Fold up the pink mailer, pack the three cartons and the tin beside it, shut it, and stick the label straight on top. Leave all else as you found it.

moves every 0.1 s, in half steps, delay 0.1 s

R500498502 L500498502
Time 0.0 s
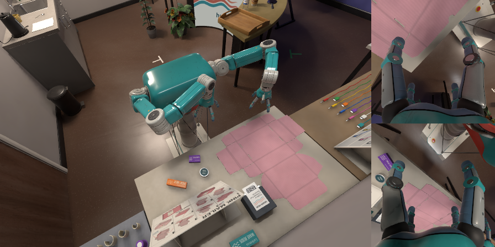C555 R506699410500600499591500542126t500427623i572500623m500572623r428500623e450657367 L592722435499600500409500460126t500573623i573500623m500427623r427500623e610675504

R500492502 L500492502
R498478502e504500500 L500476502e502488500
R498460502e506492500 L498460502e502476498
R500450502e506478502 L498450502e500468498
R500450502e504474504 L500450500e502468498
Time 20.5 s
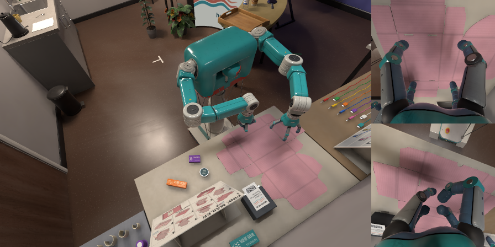C555 R557725394500600500600500502006t500500623i519500591m500519591r481500591e488667380 L613720382500600500595500470113t500563623i563500624m500437624r437500624e624668453

R469522398498478500500 L582532510498502500500t500494500i489500500m500511500r511500500
R469522398498478498500 L581530512t500495500i489500500m500511500r511500500
R475524400496478498500e482508501 L580530510497500492500t500495500i488500500m500512500r512500500
R483530405490476497500e496508500 L574534507498498478500t500494500i488500500m500512500r512500500
R488536409486476497500 L570536507498496466500t500492500i490500500m500510500r510500500
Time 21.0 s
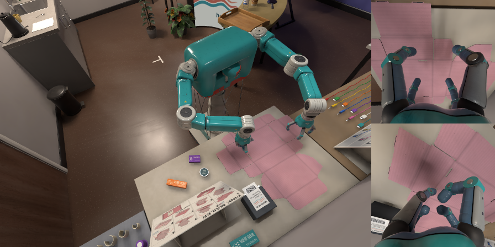C555 R550732365501600499597499523006t500500623i519500591m500519591r481500591e479670380 L635729384505600498595495469088t500554623i548500623m500452623r452500623e635673458

R488538411484478495500 L568536507499494460500t500492500i495500500m500505500r505500500
R490536413484478495500 L568534505497496460500t500491500i497500500m500503500r503500500
R490536413484476495500 L568536505495496460500t500495500i499500500m500501500r501500500
R493528429486480495500 L556528506496496468500t500496499i489500498m500511498r511500498
R494514466 L526512504499498484500t500498500i499500500m500501500r501500500
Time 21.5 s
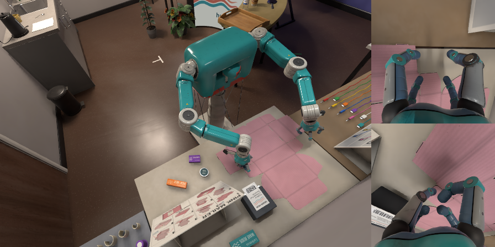C555 R548743340507599487590500543006t500500623i519500591m500519591r481500591e481676380 L655740386540592497588461474070t500543623i541500623m500460623r459500623e636678459

Lt500494499i492500499m500507499r508500499
R500496502498500500500 L498496502t500498501i504500501m500496501r496500501
Lt500499500
R500510504 L498510502498500500500
R498534506 L498534506
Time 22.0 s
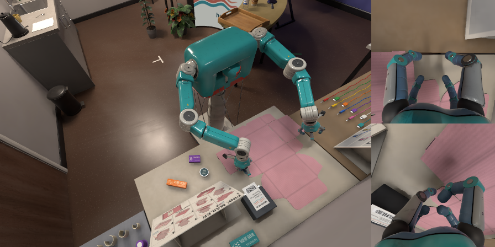C555 R548745338508598485589500546006t500500623i519500591m500519591r481500591e482678380 L657741386543590497587457474064t500539623i538500623m500462623r462500623e636679459

R495546508 L497546508496500498500
R498536504 L498538504494500498500
R500522502 L498522502
R500512502 L500512502
R495508508 L497506508m500499500
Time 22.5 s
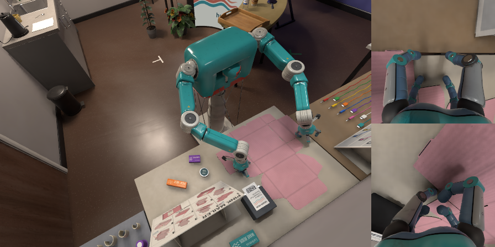C555 R547753338508598484589500545005t500501623i519500591m500519591r481500591e482682381 L656750387544589494586456476064t500540623i539500623m500462623r461500623e636684460

R490508521t500498501e486496499 L493504520504500502500
R486508533 L488502529508500503500m500495501
R483506537t500495503 L484500533
R479506535t500494503 L484500533m500493501e533494518
R481506535t500493504 L486500533m500492501e533492518
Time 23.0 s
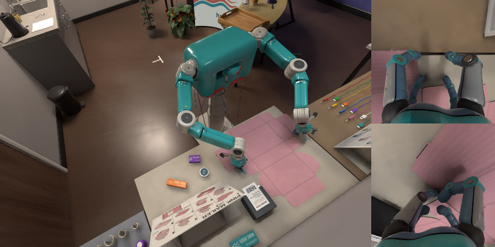C555 R545754344508598484589500546002t500504621i519500591m500519591r481500591e478681381 L653751392543590497587457474061t500540623i539500623m500465622r461500623e641684463

R481506535t500492504 L483502535m500491501
R479506535 L481502535m500491501
R482506529t500492505 L486502527m500490501
R491506513 L495500512m500489501
R498492502 L502488500
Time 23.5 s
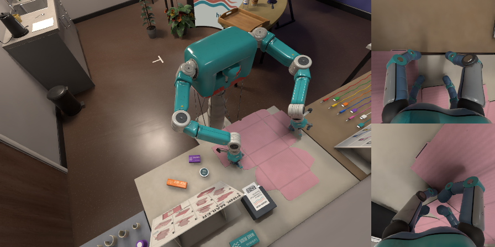C555 R541754351509598484589500545004t500502622i519500591m500519591r481500591e471680381 L650751400543590496587457474062t500540623i539500623m500464622r461500623e648683468

R500466496t500492505 L504462494m500489502
R501454492t500493503 L502450494m500492501
R502468498t500502499 L500466498m500503500
Rt500505497 Lm500506499
R500496500 Lm500507499
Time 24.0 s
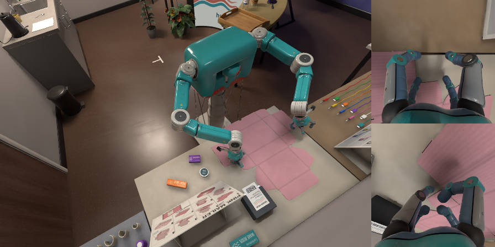C555 R542747350508598484589500545010t500496626i519500591m500519591r481500591e471677381 L651744398543590497587457474071t500540623i539500623m500455624r461500623e649679467

hold
hold
R497488536504516500500 L468492502501502512500t500504500i504500500m500498500r496500500
R495478568510534501500 L438488500502502524500t500507500i507500500m500494500r493500500
R492472582512540501500e492482499 L426484499502502528500
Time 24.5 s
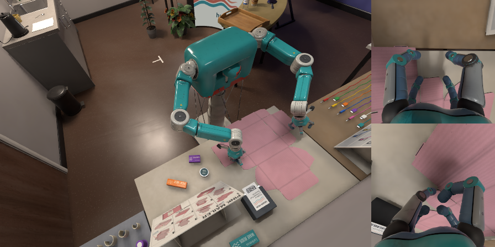C555 R541746355506599486593499538006t500499623i519500591m500519591r481500591e470677381 L646743398537593497589463473069t500541623i541500623m500459623r459500623e648679467

R492474582512540503500 L426486499502504530500m500495500
R494476580512540503500 L428488499504504530500
R494476580514540503500 L428488499504504530500
R492474580514540503500 L428486497502504530500
R496476580512542501500 L432488497502502528500
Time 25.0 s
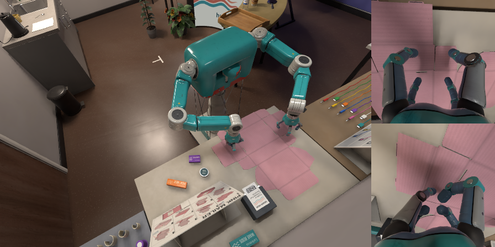C555 R539740377501600496600499500006t500499623i519500591m500519591r481500591e468674381 L625740397510599499595490470079t500546623i546500623m500454623r454500623e646680465

R506486583504546498500 L444492494
R516496583498548496500 L459496491500500506500
R520500584496550494500 L467496490
R522500586496550494500 L469498490500500500500
R522500586496550494500 L467496490
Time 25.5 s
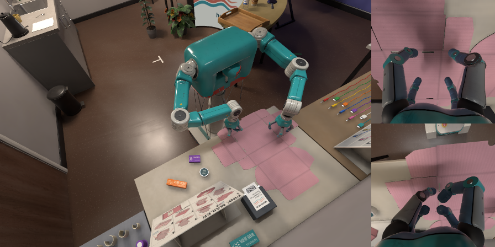C555 R542738400503600496590496458006t500499623i519500591m500519591r481500591e471676380 L612739395499600500595500469079t500546623i546500623m500453623r454500623e641682462

R520500586496552494500 L467496490e475492484
R520500586496552494500 L467496490
R520500586496550494500 L467498490
R522500586496550494500 L467498490
R520506580496548494500 L469502490
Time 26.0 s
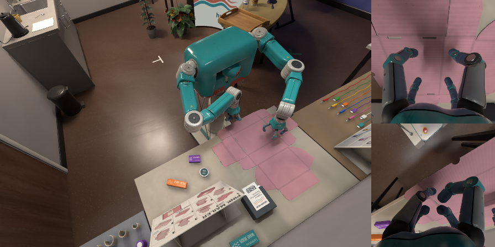C555 R548738422506599490561488421006t500499623i519500591m500519591r481500591e487683382 L603739391500600500595500469079t500546623i546500623m500453623r454500623e633681458

R513534549498530496500e547536519 L476530494
R503558516 L486556499
R498542500500502500500 L494544500
R498512500
R500498502
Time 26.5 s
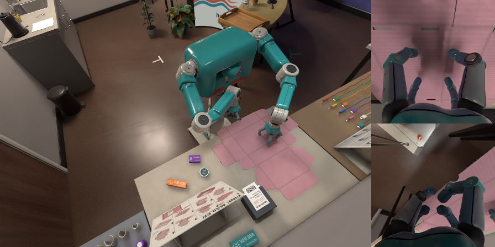C555 R551747431506599488545486412006t500499623i519500591m500519591r481500591e497692386 L599748390500600500595500469079t500546623i546500623m500453623r454500623e627685456

hold
hold
hold
hold
R500498500
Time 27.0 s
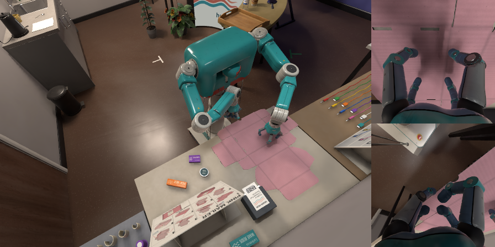C555 R551747431506599488545486412006t500499623i519500591m500519591r481500591e497693386 L599748390500600500595500469079t500546623i546500623m500453623r454500623e627685456

hold
hold
hold
R500518500 L500514502
R500538496 L500530500
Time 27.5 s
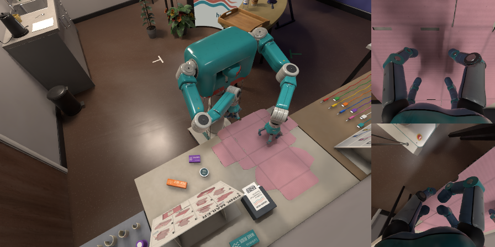C555 R551748430506599488545486412006t500499623i519500591m500519591r481500591e497693386 L599748390500600500595500469079t500546623i546500623m500453623r454500623e627685456

R500550494 L498532500
R503550492 L498526502
R507534488 L500518502
R511516481 L500522502
R512504475 L500524502r499500500
